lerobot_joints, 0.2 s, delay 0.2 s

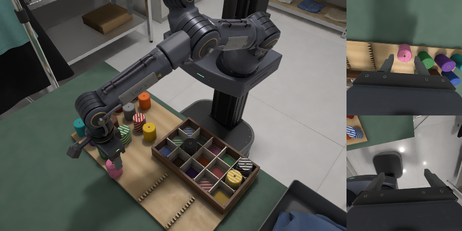R joints -10 -14 -13 121 -24 73 5, 281 -301 261, 0 0 -100, 0 -100 0, 110. L joints -7 69 -8 39 -13 75 12, 671 168 93, -1 0 -100, 8 -100 0, 57. Torso joints 501. Base. Camera 806 611 780, -43 -49 -76, -75 66 -1
{"right_j1.pos": -10.1, "right_j2.pos": -13.6, "right_j3.pos": -12.6, "right_j4.pos": 121.0, "right_j5.pos": -24.1, "right_j6.pos": 72.9, "right_j7.pos": 5.1, "right_grip.pos": 100, "left_j1.pos": -7.0, "left_j2.pos": 68.7, "left_j3.pos": -8.4, "left_j4.pos": 38.8, "left_j5.pos": -12.8, "left_j6.pos": 74.8, "left_j7.pos": 12.1, "left_grip.pos": 52, "t1.pos": 501.4, "forward.pos": 0.0, "left.pos": 0.0, "turn_left.pos": 0.0}

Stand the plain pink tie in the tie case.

{"right_j1.pos": -10.1, "right_j2.pos": -13.5, "right_j3.pos": -12.6, "right_j4.pos": 121.0, "right_j5.pos": -24.1, "right_j6.pos": 73.0, "right_j7.pos": 5.1, "right_grip.pos": 100, "left_j1.pos": -6.9, "left_j2.pos": 69.4, "left_j3.pos": -8.3, "left_j4.pos": 38.7, "left_j5.pos": -12.7, "left_j6.pos": 73.9, "left_j7.pos": 12.1, "left_grip.pos": 52, "t1.pos": 501.3, "forward.pos": 0.0, "left.pos": 0.0, "turn_left.pos": 0.0}
